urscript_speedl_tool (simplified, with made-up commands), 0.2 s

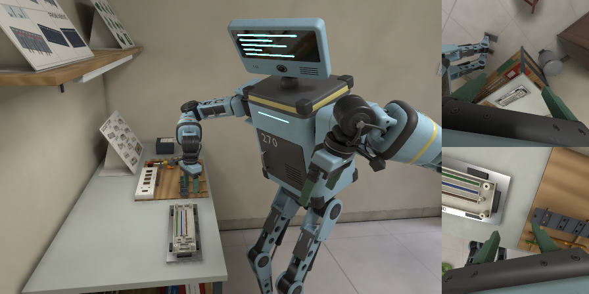R -124 640 1185, -1 100 0, -59 0 81, 63. L 241 352 639, -17 97 19, -74 0 -67, 110. Base. Camera 715, 1 35 94, 100 -2 0

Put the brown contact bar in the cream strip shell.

right: speedl(in_tool([-0.134, 0.185, 0.003, 0.00, 0.01, 0.93]), a=5)
right: rq_move(108)
left: speedl(in_tool([0.000, 0.000, 0.000, 0.00, 0.00, 0.00]), a=5)
left: rq_move(0)
set_base([0.000, 0.000, 0.00])
